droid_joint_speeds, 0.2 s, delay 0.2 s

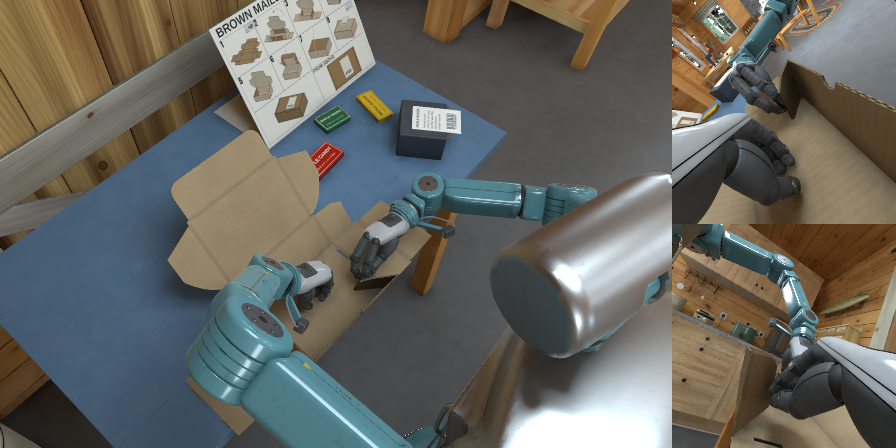R joints 34 42 -42 92 133 -54 -73, 434 -85 861, -13 75 -65, 29 66 70, 0, tips 14 43 124, 22 51 125, 4 52 124. L joints 118 7 -146 87 7 24 89, 481 10 837, -3 0 -100, 1 100 0, 13, tips 13 -33 124, 21 -62 125, 5 -61 125. Torso joints 260. Base. Camera 151 387 1823, 35 -45 -82, -77 -64 3

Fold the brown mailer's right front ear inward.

[0.09, -0.08, -0.09, -0.05, -0.09, -0.14, -0.01, 1.00, 0.000, 0.000, 0.000, 0.000, 0.000, 0.000, 0.000, 0.000, 0.000, 0.00, 0.00, 0.00, 0.00, 0.00, 0.00, 0.00, 0.85, 0.007, 0.006, 0.002, 0.000, 0.000, 0.000, 0.000, 0.000, 0.000, 0.000, 0.000, 0.000, 0.00]
